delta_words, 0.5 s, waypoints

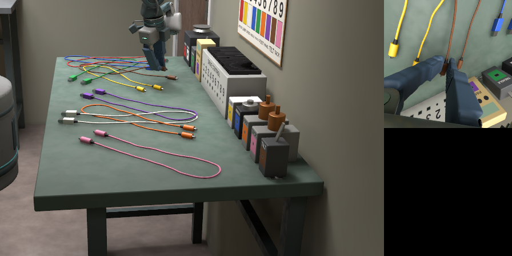R -86 464 1737, 12 97 21, 48 -24 84, 10. Base. Camera 520, 1 36 93, 100 -4 0

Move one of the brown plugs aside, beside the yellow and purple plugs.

R left 93 up 11 near 71 tipnear 6 cw 33 tipleft 6 close 10
